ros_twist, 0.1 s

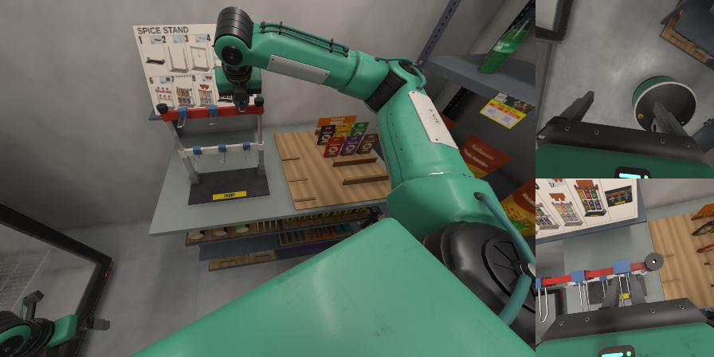R 642 -191 1224, 47 -15 -87, -30 -95 0, 19. L 343 439 823, 0 0 -100, 0 -100 0, 110. Base. Head -26 49. Camera 125 -32 1487, 59 -29 -75, -43 -90 0

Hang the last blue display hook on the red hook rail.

right_twist: {linear: {x: 0.001, y: 0.001, z: -0.020}, angular: {x: -0.08, y: 0.05, z: 0.09}}
right_gripper: {position: 0.000}
left_twist: {linear: {x: 0.000, y: 0.000, z: 0.000}, angular: {x: 0.00, y: 0.00, z: 0.00}}
left_gripper: {position: 0.110}
cmd_vel: {linear: {x: 0.000, y: 0.000}, angular: {z: 0.00}}
head: {pan: 0.00, tilt: 0.00}
